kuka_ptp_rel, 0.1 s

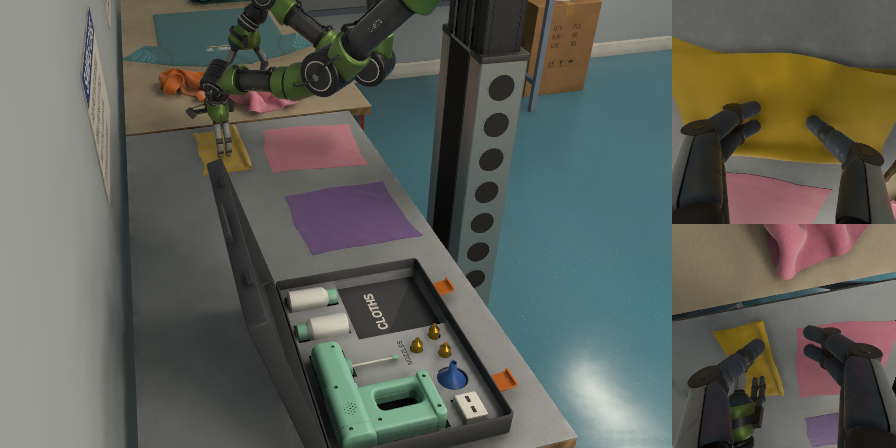R joints 35 -4 126 20 -87 152, 410 -409 153, -2 0 -100, -100 3 2, 42, tips 0 -30 146, 12 29 146, -12 29 146. L joints -44 37 44 31 -54 127, 510 -255 18, 0 1 -100, 9 -100 -1, 50, tips 0 33 145, 12 -33 147, -12 -33 147. Torso joints 668. Base. Camera 563 1454 884, -18 -81 -56, -98 22 0

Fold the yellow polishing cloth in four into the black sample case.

R: GRIP(42.3)
L: GRIP(36.0)
L: SET_thumb({thumb_x 0.0, thumb_y -8.1, thumb_z -0.9})
L: SET_index({index_x 0.0, index_y 8.2, index_z 0.0})
L: SET_middle({middle_x 0.0, middle_y 8.0, middle_z 0.0})
